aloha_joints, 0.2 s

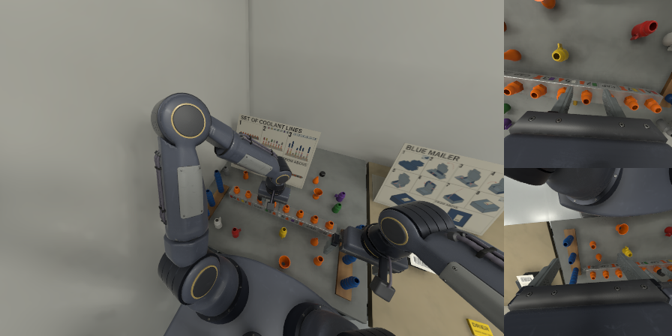R joints -26 -9 4 131 -18 70 37, 245 -161 257, 0 0 -100, 0 100 0, 110. L joints -9 34 14 115 -38 46 55, 389 94 118, 0 0 -100, -6 100 0, 56. Torso joints 581. Base. Camera 43 30 742, 60 27 -75, 40 -92 0
[-0.157, 0.588, 0.245, 2.009, -0.667, 0.809, 0.955, 0.51, -0.448, -0.163, 0.066, 2.278, -0.312, 1.215, 0.649, 1.00, 0.581, 0.000, 0.000, 0.000]

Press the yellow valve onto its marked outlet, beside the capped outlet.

[-0.263, 0.654, 0.249, 2.046, -0.696, 0.761, 1.151, 0.51, -0.445, -0.185, 0.062, 2.295, -0.312, 1.223, 0.642, 1.00, 0.581, 0.000, 0.000, 0.000]
